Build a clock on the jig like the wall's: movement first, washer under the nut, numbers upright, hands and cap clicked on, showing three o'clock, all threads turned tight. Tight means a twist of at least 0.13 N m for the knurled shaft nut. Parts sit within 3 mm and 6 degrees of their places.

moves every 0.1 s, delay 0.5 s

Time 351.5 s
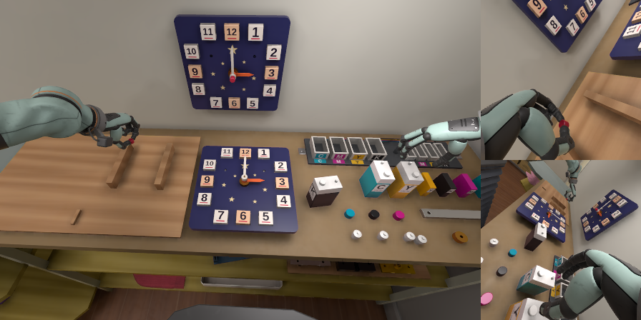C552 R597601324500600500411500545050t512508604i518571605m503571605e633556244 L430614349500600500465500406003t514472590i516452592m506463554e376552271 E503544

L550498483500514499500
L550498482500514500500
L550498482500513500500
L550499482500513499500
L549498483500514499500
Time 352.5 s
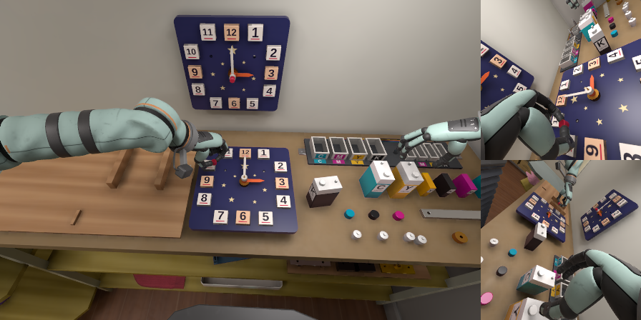C552 R597601324500600500411500545050t512508604i518571605m503571605e633556244 L486613330500600500423500436003t515472590i516452592m506462553e396561292 E503544

hold
hold
hold
hold
hold
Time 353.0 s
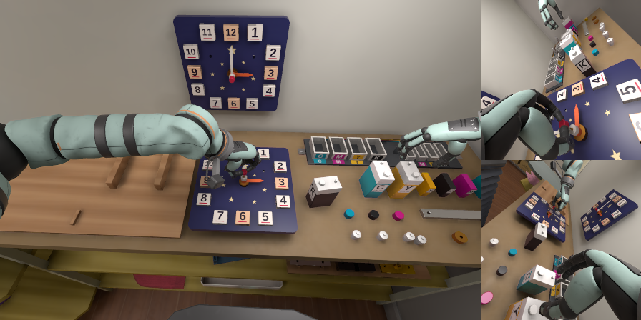C552 R597601324500600500411500545050t512508604i518571605m503571605e632556244 L502616325500600500414500449003t515472590i516452592m506462553e409565299 E503544

hold
L498499499
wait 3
L499501500502500499500
L499503500504500498500
hold
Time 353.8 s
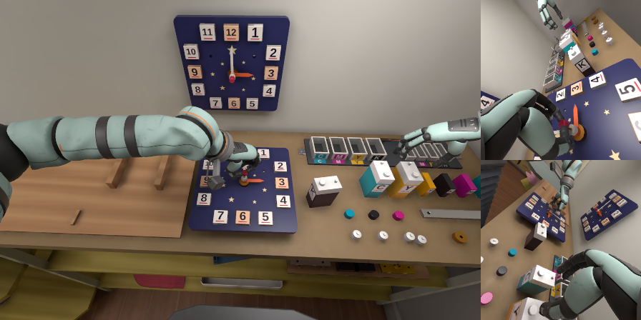C552 R597601324500600500411500545050t512508604i518571605m503571605e633556244 L502616325500600500414500449003t515472590i516452592m506462553e409566299 E503544

L498500499
L499499499501500500500
hold
hold
hold
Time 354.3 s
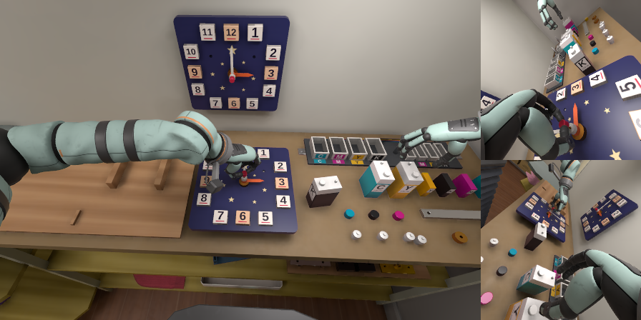C552 R597601324500600500411500545050t512508604i518571605m503571605e633556244 L502618325502600503414503449003t515472590i516452592m506462553e409567298 E503544

L499499499
L499500499
L499501499
L499501499
L499501499
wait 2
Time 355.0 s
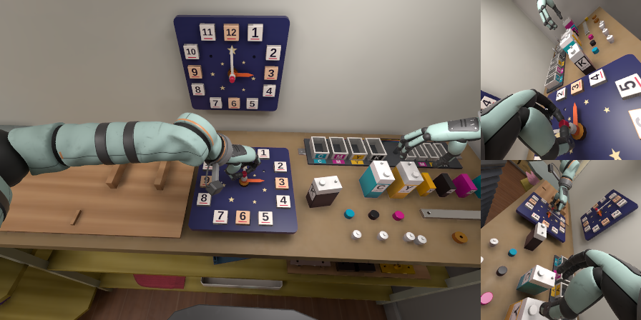C552 R597601324500600500411500545050t512508604i518571605m503571605e633556244 L502618325502600504414504449003t515472590i516452592m506462553e408568298 E503544

L499499499
hold
hold
L499499499
L499500499
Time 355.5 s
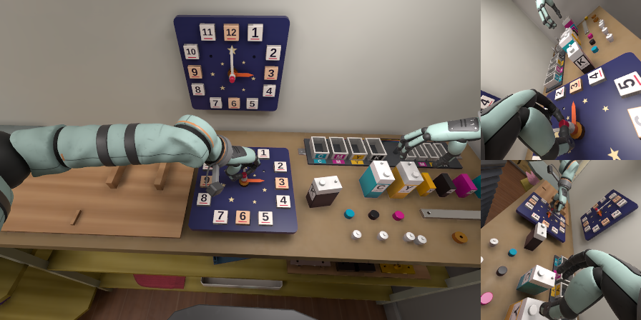C552 R597601324500600500411500545050t512508604i518571605m503571605e633556244 L502619326502600504414504449003t515472590i516452592m506462553e408568298 E503544

hold
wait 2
Lt501497499i500503498
Lt500500499i500501500
Lt500501500i500499500
Lt500502500i500498500
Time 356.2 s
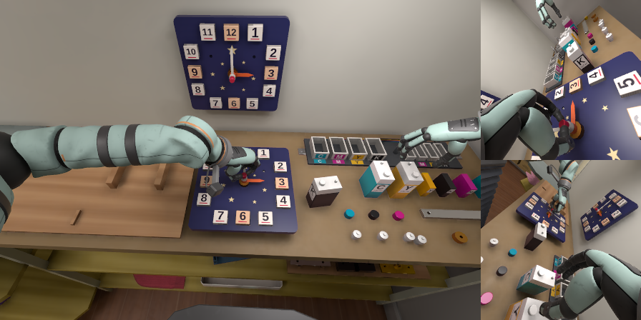C552 R597601324500600500411500545050t512508604i518571605m503571605e633556244 L502619326502600504414504449003t515472590i516452592m506462553e408569298 E503544

Lt500502500i500497500
Lt500503500
Lt500504500i500496500
Lt500502500i500496499m500501504
Lt500500501i499497499m500502506
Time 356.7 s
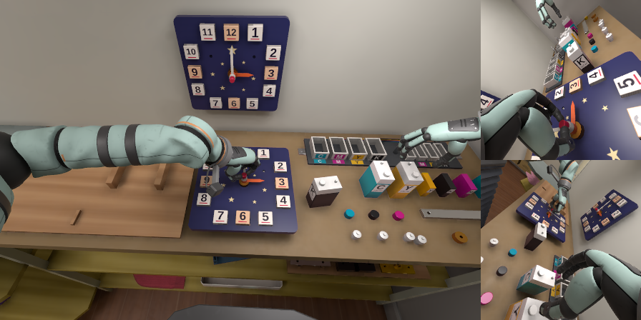C552 R597601324500600500411500545050t512508604i518571605m503571605e633556244 L502619326502600504414504449005t515474590i516451592m506462553e408569298 E503544

Li499498500m500501507
L499496499499500500500t500499500m500500505
L498491499496500501500m500500504
L498491499496500502500
hold
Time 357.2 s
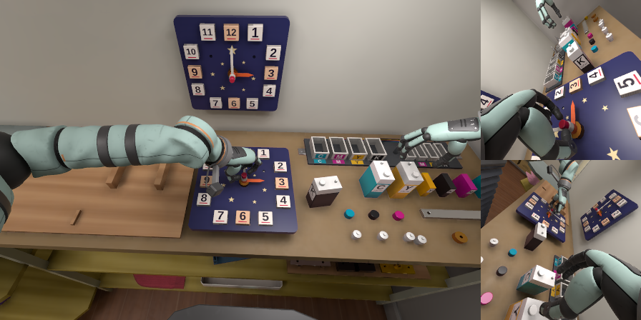C552 R597601324500600500411500545050t512508604i518571605m503571605e633556244 L502619326502600504414504449011t514478590i515446591m506463554e408569298 E503544

L499497499
L499498499
hold
Lt500495500i500505500
hold
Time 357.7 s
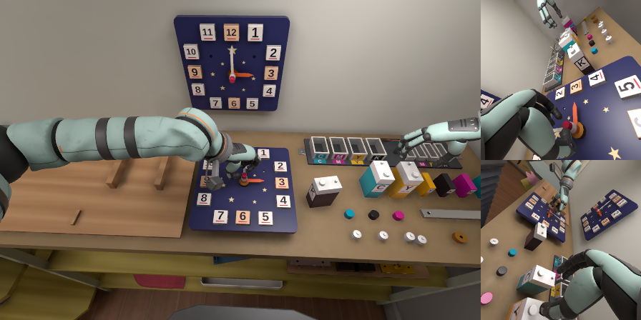C552 R597601324500600500411500545050t512508604i518571605m503571605e633556244 L502617325500600500414500449010t514477590i515445592m506464562e409566299 E503544

Li501505500
Li501505500
Li501505500
Lt500499500i500505500
Lt500498500i500505499
Lt500497500i500505499
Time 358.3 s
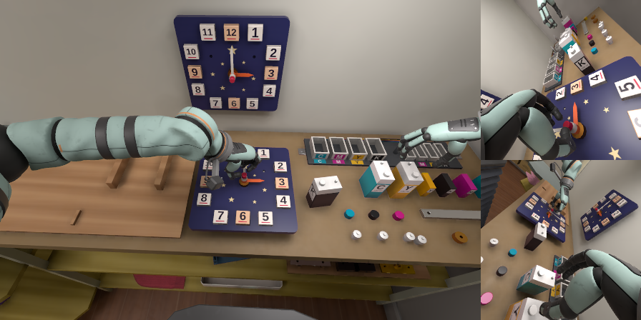C552 R597601324500600500411500545050t512508604i518571605m503571605e633556244 L502617325500600500414500449005t514474590i515448592m506464562e409566299 E503544

Lt500496500
Lt500496500i500502500
L499500499t500496500
L499502499t500496500
L499504499t500499499i500501499
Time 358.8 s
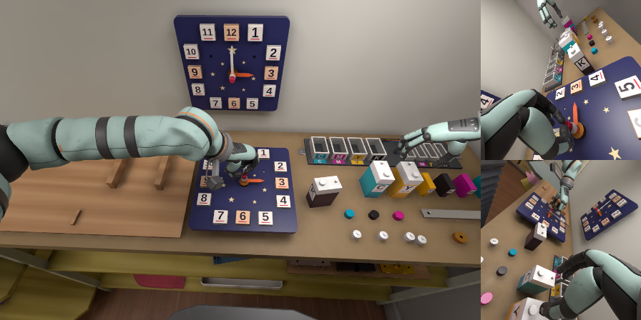C552 R597601324500600500411500545050t512508604i518571605m503571605e633556244 L502617325500600500414500449000t514471590i516455592m506464562e409566299 E503544

L499506499t501497498i501504498m500500499
L499509499t501494496i501507496m500500498
L499510499t502491496i502509496m500500497
L499510499i501508496
Lm500500497
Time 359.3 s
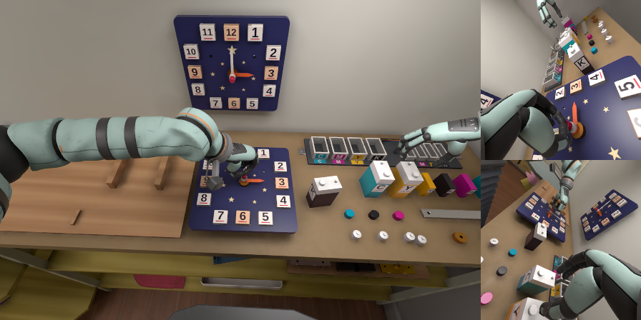C552 R597601324500600500411500545050t512508604i518571605m503571605e633556244 L502617325500600500414500449000t514467591i516457592m506464562e409566299 E503544

hold
Lt502491497m500500497
hold
L498505500t502493498i501505498
L498499500t502500500i500497500m500500502
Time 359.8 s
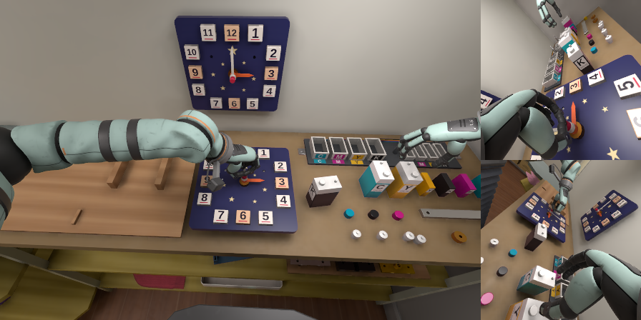C551 R597601324500600500411500545050t512508604i518571605m503571605e633556245 L502619326501600500414501449000t514467589i517459589m506464559e410567300 E503544

L498491500t501508503i498489502m500500504
L498482500t501510502i498486502
L499482498t500509501
L499490497m500500502
Lm499500503
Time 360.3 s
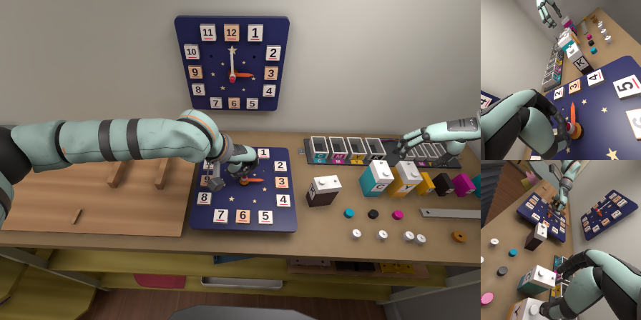C551 R597601324500600500411500545050t512508604i518571605m503571605e633557246 L502618326500600500414500449000t513467589i516459590m506464556e409567300 E503544

hold
hold
hold
L499488499t500503500i500497499
L498477499500501500500t499508501i499492499
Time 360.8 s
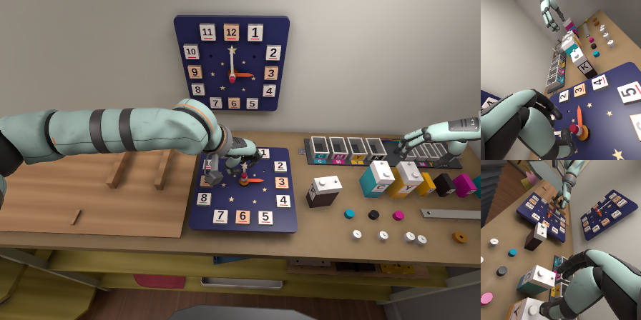C552 R597601324500600500411500545050t512508604i518571605m503571605e633556244 L501613325500600500414500449010t515476590i514445592m506464560e409563300 E503544

L496467498500503500500t497512501i498487499
L493459497500505500500t498512501i498488501
L487457494500506500500t499509501
L479459490500506500500
L469468487500505500500
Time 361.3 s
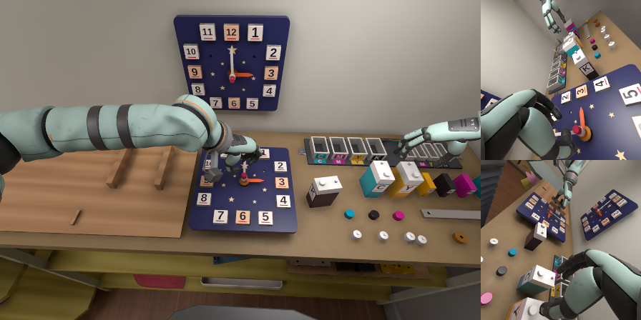C552 R597601324500600500411500545050t512508604i518571605m503571605e633556244 L502609325500600500414500449012t514478590i514443591m505464562e409562299 E503544

L462478484499505500500
L458488483499506500500
L457496483499506500500
L461499484499505500500
L466501486500504500500
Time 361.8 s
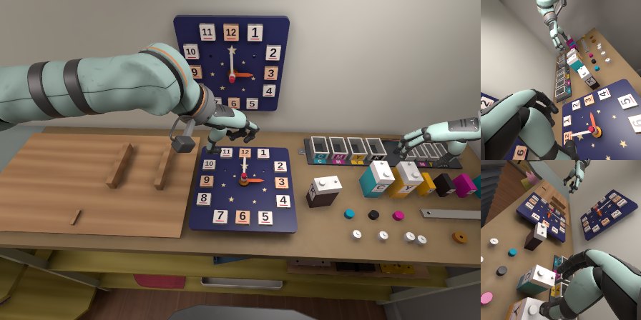C552 R597601324500600500411500545050t512508604i518571605m503571605e633556244 L494589322500600501410500457032t513491592i513430592m505464562e402548297 E503544

L477506490
L487510494499501501500
L494507497499501501500
hold
hold
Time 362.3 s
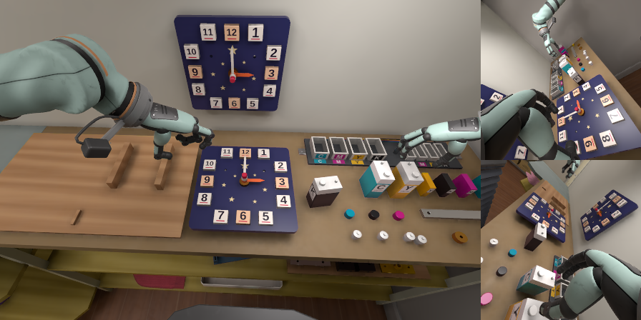C552 R597601324500600500411500545050t512508604i518571605m503571605e633556244 L473585314501600501406501467033t513492592i513430592m505464562e385543281 E503544

hold
hold
hold
hold
hold
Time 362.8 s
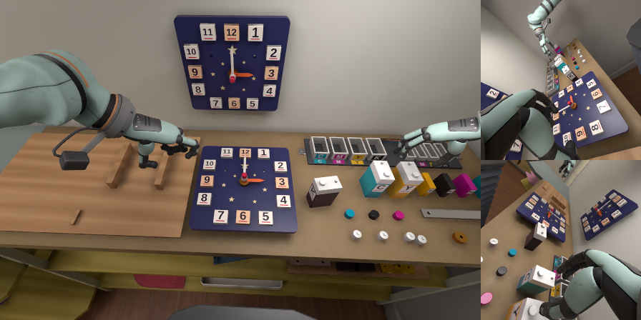C552 R597601324500600500411500545050t512508604i518571605m503571605e633556244 L468588312500600500405500468033t513492592i512430592m505464562e380543275 E503544

hold
hold
hold
hold
hold
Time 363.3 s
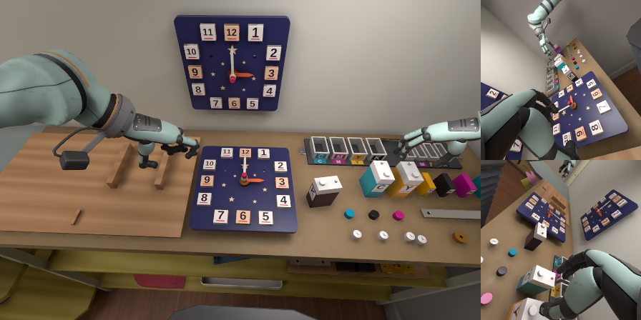C552 R597601324500600500411500545050t512508604i518571605m503571605e633556244 L468588312500600500405500468033t513492592i512430592m505464562e380543275 E503544

hold
hold
hold
hold
hold
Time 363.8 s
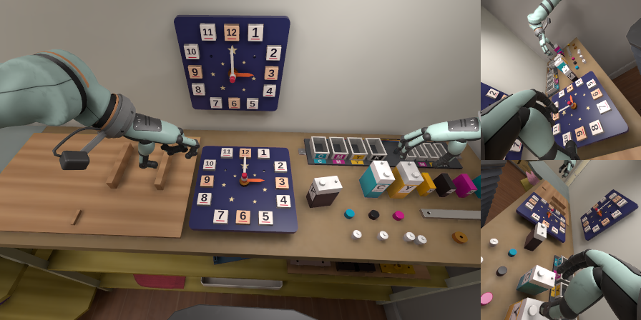C552 R597601324500600500411500545050t512508604i518571605m503571605e633556244 L468588312500600500405500468033t513492592i513430592m505464562e380543275 E503544

done
